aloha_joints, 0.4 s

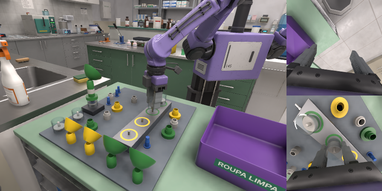R joints 143 -7 -60 124 62 -60 6, 298 -510 80, 0 0 -100, 97 25 0, 41. L joints 152 13 56 91 1 -100 86, 423 18 282, 0 0 -100, 0 100 0, 94. Torso joints 731. Base. Camera 810 -666 371, -88 19 -44, 20 98 4
[2.652, 0.220, 0.986, 1.587, 0.015, -1.753, 1.507, 1.00, 2.500, -0.123, -1.042, 2.159, 1.085, -1.047, 0.104, 0.43, 0.731, 0.000, 0.000, 0.000]

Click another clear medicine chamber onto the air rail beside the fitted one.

[2.650, 0.218, 0.986, 1.585, 0.015, -1.754, 1.507, 1.00, 2.470, -0.079, -1.009, 2.156, 1.102, -0.980, 0.060, 0.33, 0.731, 0.000, 0.000, 0.000]
